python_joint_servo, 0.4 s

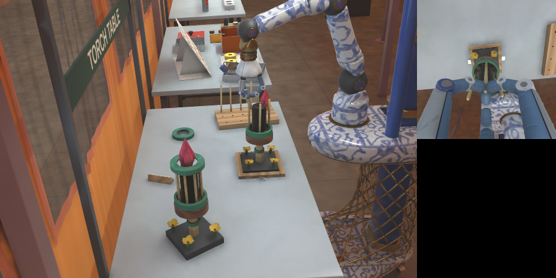R joints -17 14 0 93 0 73 143, 480 123 300, 1 -1 -100, -59 -81 0, 3, tips 0 -11 132, 8 4 131, -8 4 131. Torso joints 529. Base. Camera 618 1648 985, 1 -87 -49, -100 2 -6
arm.servo_j([-0.290, 0.241, -0.001, 1.616, -0.007, 1.280, 2.491])
arm.gripper.move(0.003)
arm.move_thumb(0.000, -0.011, 0.132)
arm.move_index(0.008, 0.004, 0.131)
arm.move_middle(-0.008, 0.004, 0.131)
torso.move(0.529)
base.move(0.000, 0.000, 0.000)

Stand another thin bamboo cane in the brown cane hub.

arm.servo_j([-0.291, 0.247, -0.002, 1.639, -0.007, 1.251, 2.492])
arm.gripper.move(0.000)
arm.move_thumb(0.000, -0.007, 0.129)
arm.move_index(0.002, 0.001, 0.127)
arm.move_middle(-0.003, 0.000, 0.127)
